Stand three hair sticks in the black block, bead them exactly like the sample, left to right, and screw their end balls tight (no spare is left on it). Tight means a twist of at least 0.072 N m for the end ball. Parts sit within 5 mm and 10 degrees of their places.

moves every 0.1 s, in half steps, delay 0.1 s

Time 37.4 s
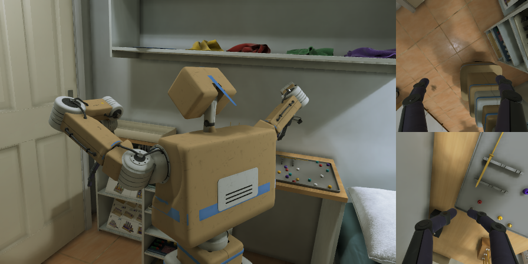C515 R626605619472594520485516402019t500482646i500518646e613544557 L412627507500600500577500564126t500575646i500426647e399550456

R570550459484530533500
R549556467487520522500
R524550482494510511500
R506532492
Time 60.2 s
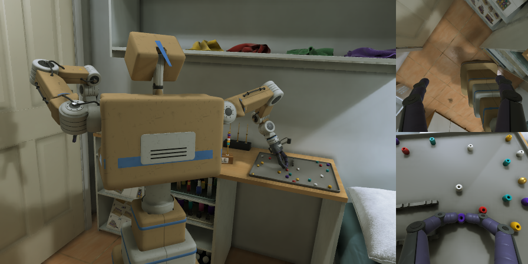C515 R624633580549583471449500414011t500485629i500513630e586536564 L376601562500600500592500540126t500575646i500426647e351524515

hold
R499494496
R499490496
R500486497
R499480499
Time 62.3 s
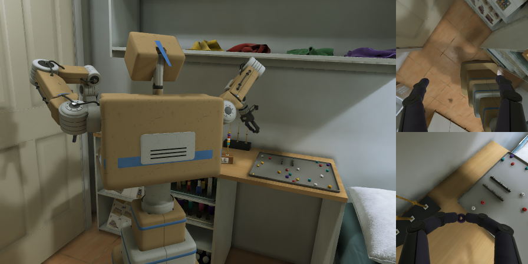C515 R585597631550583525546499411011t500485629i500513630e564510570 L376601562500600500592500540126t500575646i500426647e351524515

R436464578503454500500e485508519
R433470581501454501500e477508523
R434478580500454500500e473510527
R439484576501456499500e478518530
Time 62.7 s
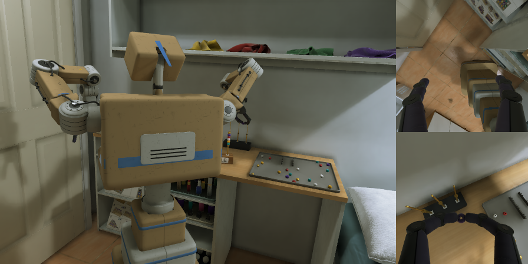C515 R571591649539583540573499431011t500485629i500513630e559512574 L376601562500600500592500540126t500575646i500426647e351524515

R454492554503468500500e489518523
R473496532501482501500
R486500515501490501500
R494502505
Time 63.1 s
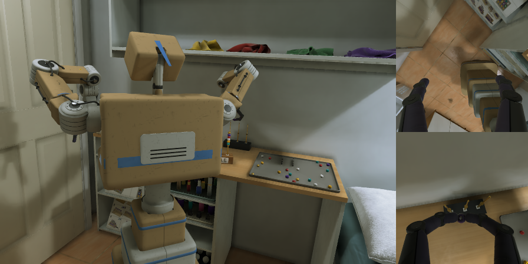C515 R562590660530583547585499447011t500485629i500513630e557514578 L376601562500600500592500540126t500575646i500426647e351524515

R499504499
R500504497
hold
hold
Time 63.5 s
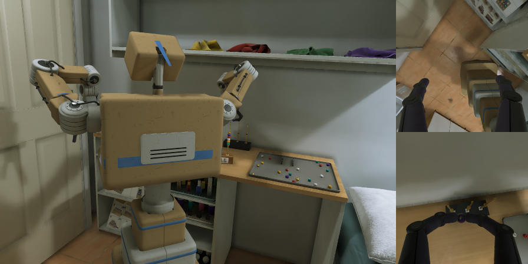C515 R562591661529583548585500448011t500485629i500513630e558515578 L376601562500600500592500540126t500575646i500426647e351524515

R499496496
hold
hold
R495498510
R490498522
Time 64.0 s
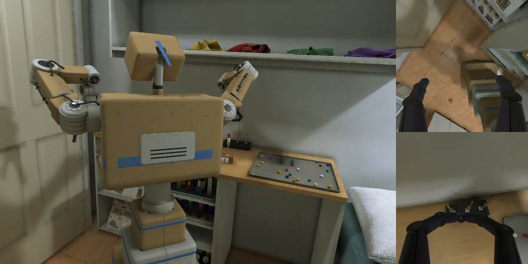C515 R562591662529583548585500448011t500485629i500513630e557515578 L376601561500600500592500540126t500575646i500426647e351524515

R485500532
R484500533e469522528
R489502526e479526524
R495502515e486520518
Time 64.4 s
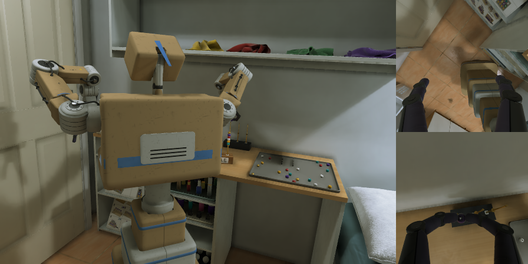C515 R559592669529583547585500448011t500485629i500513630e551519583 L376601562500600500592500540126t500575646i500426647e351524515

R497502505
R497502500
R499506499
R500510497
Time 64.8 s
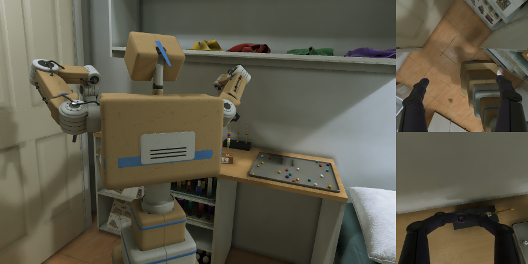C515 R559594670529583548585500448011t500485629i500513630e551520585 L376601562500600500592500540126t500575646i500426647e351524515

R499518496
R499526493
R500536494
R499544496
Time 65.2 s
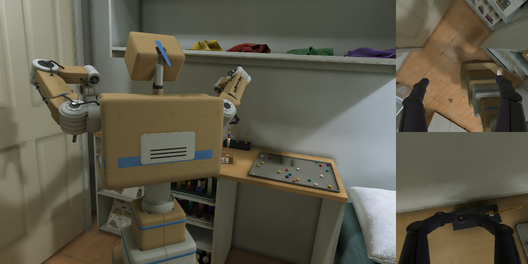C515 R559600670529583548585500448011t500485629i500513630e552523586 L376601562500600500592500540126t500575646i500426647e351524515

R498546494
R498540494
R500528494
R499514496
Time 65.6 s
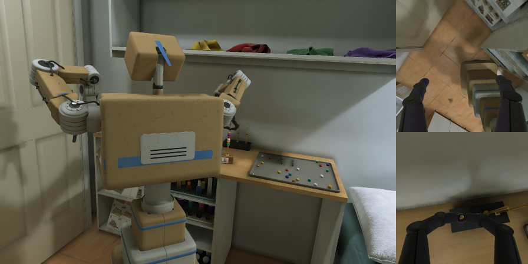C515 R559609669529583548585500448011t500485629i500513630e552527588 L376601562500600500592500540126t500575646i500426647e351524515

R499504496
R499498496
hold
hold
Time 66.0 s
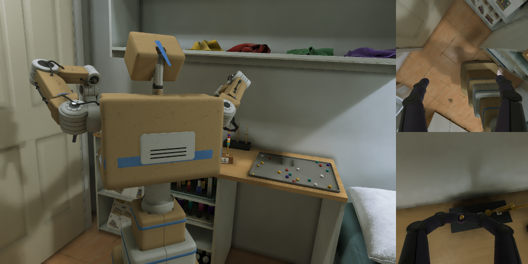C515 R558610669529583548585500448011t500485629i500513630e552527588 L376601562500600500592500540126t500575646i500426647e351524515

hold
Rt500503499i500494497
Rt500501500i500498499
Rt500499500i500501500
Rt500497500i500503500
Rt500495500i500505500
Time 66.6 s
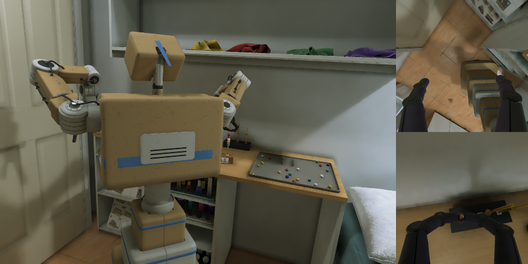C515 R558610669529583548585500448013t500484629i500514630e552527588 L376601562500600500592500540126t500575646i500426647e351524515

Rt500493500i500508500
Rt500496500i500506500
hold
Rt500500501
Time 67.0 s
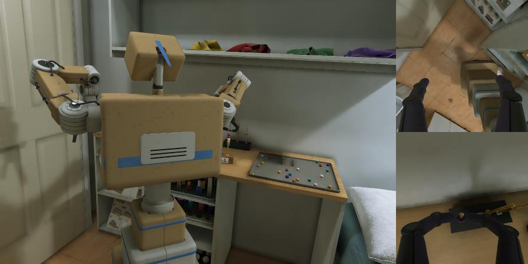C515 R558610669529583548585500448026t500478629i500521630e552527588 L376601562500600500592500540126t500575646i500426647e351524515

hold
R500494497
R500482497
R500466497
R499440496
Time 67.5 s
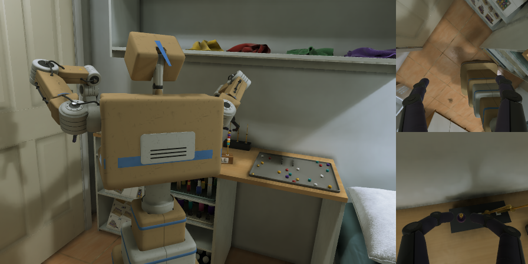C515 R559607669529583548585500448027t500478630i500521630e552526587 L376601562500600500592500540126t500575646i500426647e351524515

R502418490500502500500
R519412473500514500500
R538424453500526503500e511470477
R555452435500540503500e520482480
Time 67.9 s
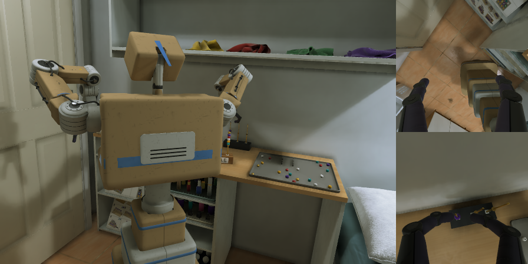C515 R563591664533583545580501441027t500478630i500521630e554517582 L376601562500600500592500540126t500575646i500426647e351524515

R565480423497550503500
R569498418497554503500
R567510416497554503500
R567524419497556503500e512504495
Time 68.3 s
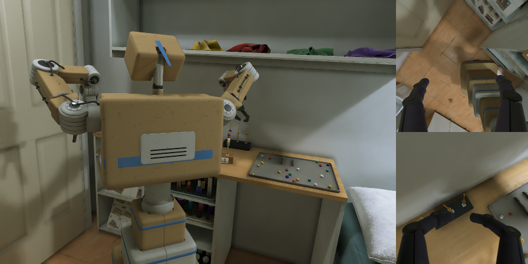C515 R577590648544584531554502416027t500478630i500521630e561516577 L376601562500600500592500540126t500575646i500426647e351524515

R564536422497558503500e500502500
R559548428497556503500e500512508
R553558434497552503500e501522516
R552568438498550504500e506532519
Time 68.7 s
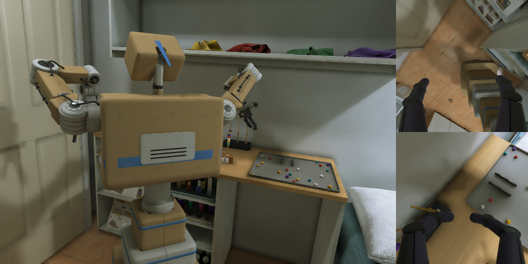C515 R590600633550586510518502402027t500478630i500521630e562518577 L376601562500600500592500540126t500575646i500426647e351524515

R547572439498550504500e510542520
R544574444498548504500e514552522
R540576448499544501500e514558522
R531568462499532501500
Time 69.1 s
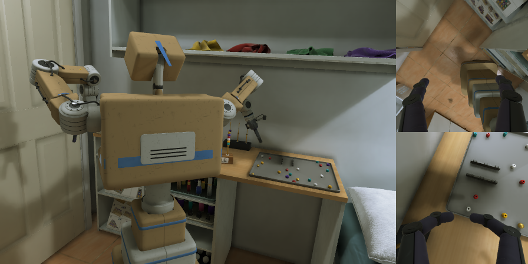C515 R599617622548587492483501401027t500478630i500521630e566528581 L376601562500600500592500540126t500575646i500426647e351524515

R518558476499522501500
R505538488
R500522492501504501500
R499508496
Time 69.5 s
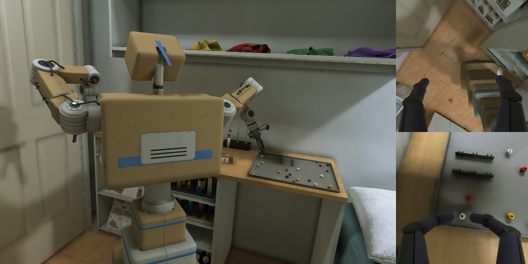C515 R602626619546588487473500404027t500478630i500521630e567534583 L376601562500600500592500540126t500575646i500426647e351524515

hold
R499498499
hold
hold
hold
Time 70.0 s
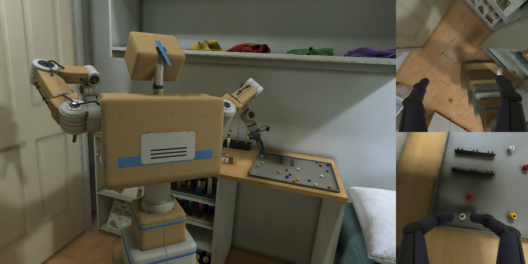C515 R602627619546588487473500404027t500478630i500521630e567535583 L376601562500600500592500540126t500575646i500426647e351524515

R499502496
R499508496
R499516496
R499518499
R500518497
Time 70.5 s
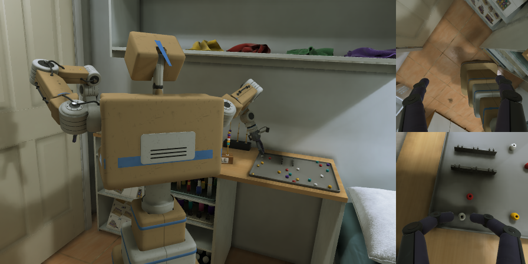C515 R602630619546588487473500404027t500478630i500521630e567537584 L376601562500600500592500540126t500575646i500426647e351524515

R500514497
R499508496
R497502497
hold
